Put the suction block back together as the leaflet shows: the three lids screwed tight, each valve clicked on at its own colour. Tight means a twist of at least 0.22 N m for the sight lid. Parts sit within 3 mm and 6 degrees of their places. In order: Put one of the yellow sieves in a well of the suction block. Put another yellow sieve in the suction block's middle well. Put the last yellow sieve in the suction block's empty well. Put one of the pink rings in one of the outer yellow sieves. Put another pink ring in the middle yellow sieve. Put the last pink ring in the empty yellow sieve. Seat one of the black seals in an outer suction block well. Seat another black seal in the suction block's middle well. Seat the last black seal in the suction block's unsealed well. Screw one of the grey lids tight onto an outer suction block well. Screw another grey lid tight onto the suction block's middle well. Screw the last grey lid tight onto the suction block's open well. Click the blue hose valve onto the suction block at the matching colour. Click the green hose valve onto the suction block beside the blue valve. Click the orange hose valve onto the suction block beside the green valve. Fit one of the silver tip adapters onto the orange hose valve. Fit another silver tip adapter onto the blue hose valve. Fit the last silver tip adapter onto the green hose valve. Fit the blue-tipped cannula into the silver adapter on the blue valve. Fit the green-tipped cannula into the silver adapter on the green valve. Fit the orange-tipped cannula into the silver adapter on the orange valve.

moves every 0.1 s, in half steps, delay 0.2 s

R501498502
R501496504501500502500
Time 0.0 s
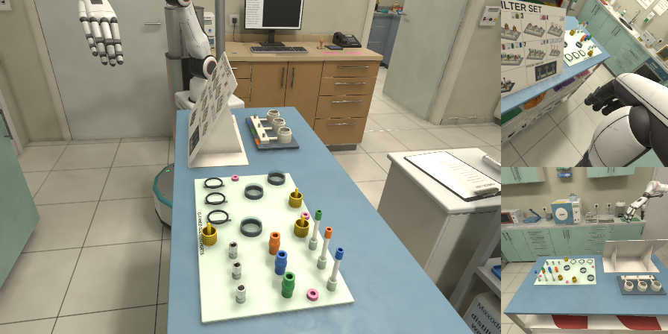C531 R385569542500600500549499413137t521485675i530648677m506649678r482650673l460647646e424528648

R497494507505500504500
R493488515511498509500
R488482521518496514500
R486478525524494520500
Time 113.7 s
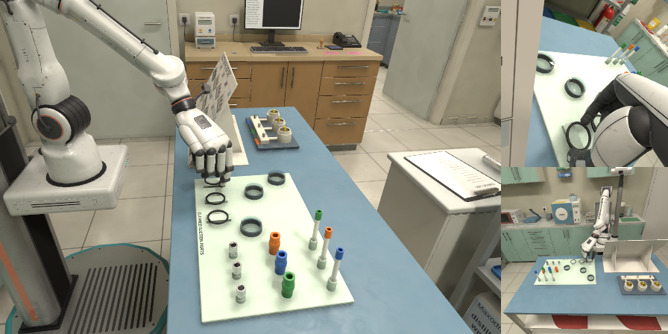C531 R478626443500600500575500434028t521532677i522601678m509561601r486557590l470556582e361510469

Ri500495499m500501496r500501497l500501497
hold
R500496500r500502498l500501498
R508488497
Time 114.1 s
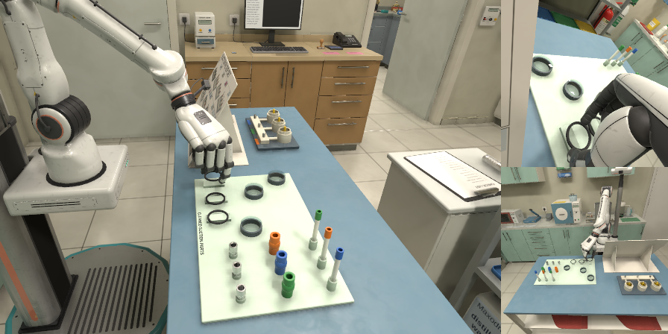C531 R478624443500600500575500434028t522532676i522601678m509562596r486558586l470557578e360510469

R519476496
R537456493
R553438494
R567428504
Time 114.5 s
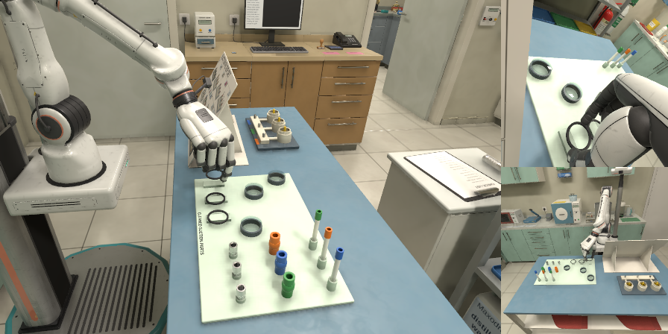C531 R480622443500600500575500434028t521532676i521600678m509563595r486559584l470558576e361510469

R575426515
R580432529
R580442543
R581452558
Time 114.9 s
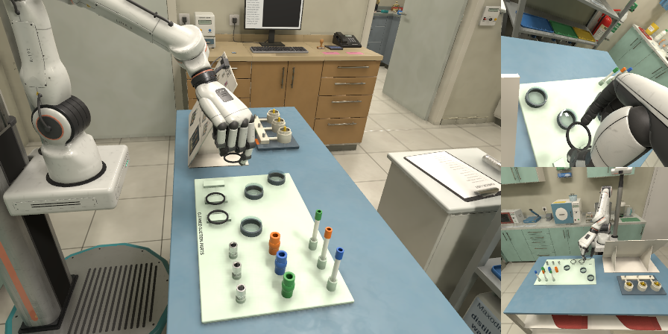C531 R494607444500600500575500434028t521532676i521600678m509563595r486559584l470558576e368510468

R579462569
R571474577
R566480585
R559486593499498498500
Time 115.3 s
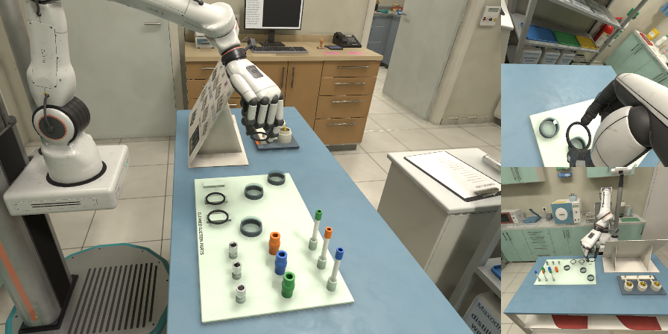C531 R512596455499600500575500434028t521532676i521600678m509563595r486559584l470558576e383511469

R549492595
R539500602
R532506605
R518512608
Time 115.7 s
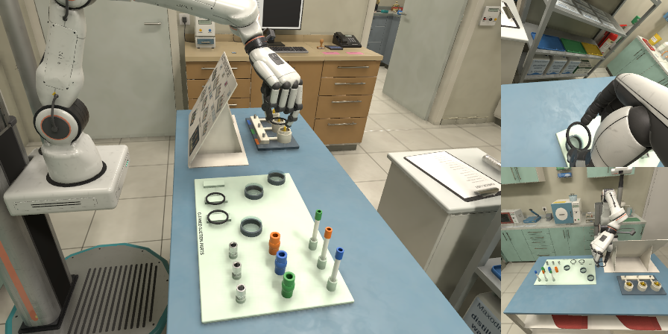C531 R525593475499600499576500435028t521532676i521600678m509563595r486559584l470558576e397514474

R507518609
R496522604t501506499i500496499
R492524605
R488526607
